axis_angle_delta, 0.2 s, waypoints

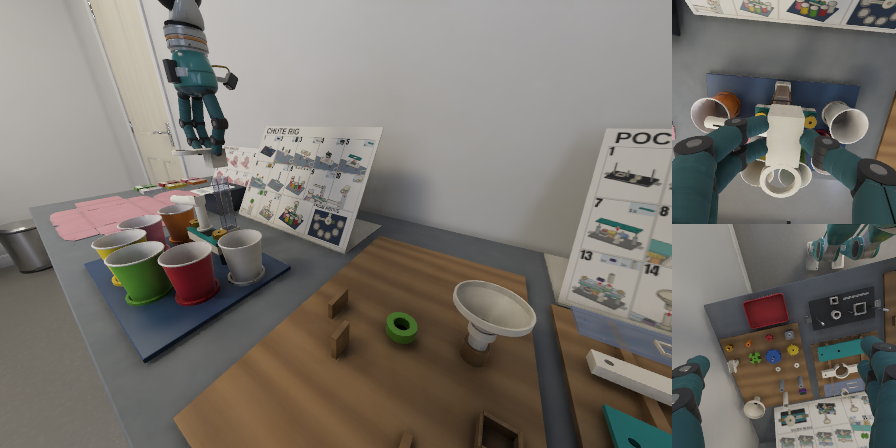R 285 -332 370, 0 0 -100, 0 100 0, 126, tips 0 -75 146, 12 74 147, -12 74 147. L 316 565 232, 0 1 -100, 20 -98 -1, 25, tips 0 22 145, 12 -20 147, -12 -21 146. Base. Head 46 24. Camera 172 66 272, 64 66 -41, 72 -70 0

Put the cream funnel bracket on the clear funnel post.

right position: 0.0 0.0 0.0; rotation: 0.82 -0.55 -0.12 0.2; index: 0.0 0.0 0.0; middle: 0.0 0.0 0.0
left position: -0.2 0.7 -1.4; rotation: 0.27 0.00 -0.96 2.6; gripper: 1.1; thumb: 0.0 -1.3 -0.4; index: 0.0 1.2 -0.4; middle: 0.0 0.9 -0.3
base: -0.1 0.0 0.0
head: -0.3 0.0
